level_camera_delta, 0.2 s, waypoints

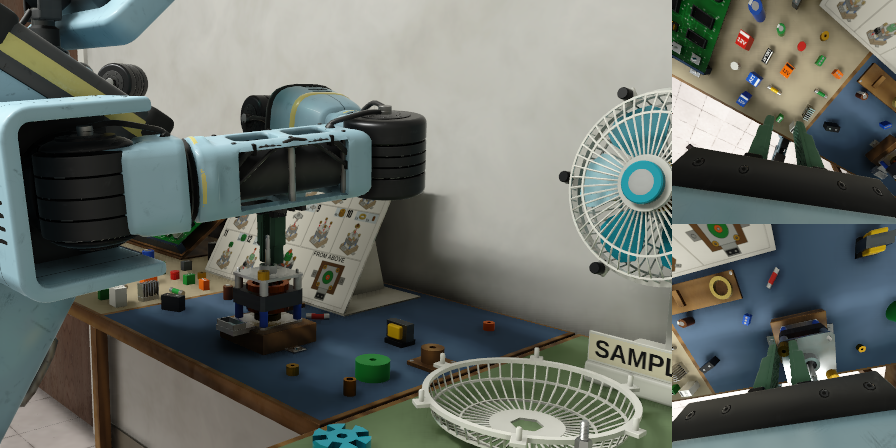R -96 250 1175, 0 100 0, 68 0 -73, 15. L -380 200 1407, 0 100 0, 88 0 -47, 29. Base. Camera 371, 0 17 99, 100 -1 0

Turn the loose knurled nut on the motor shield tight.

R500500500500560500485 L500500500 B500500500
